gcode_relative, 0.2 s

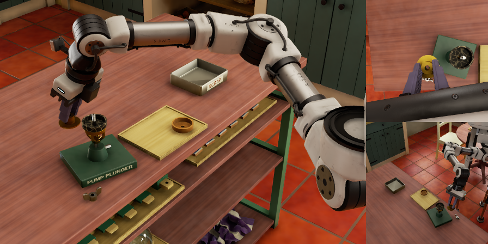R 844 -116 199, 37 -10 -92, -25 -97 0, 21. Camera 337 789 851, 22 -80 -56, -96 -27 1

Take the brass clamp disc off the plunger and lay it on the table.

G91 G1 X8.8 Y30.0 Z-26.8 A-0.1 B0.1 C2.8 S0.3
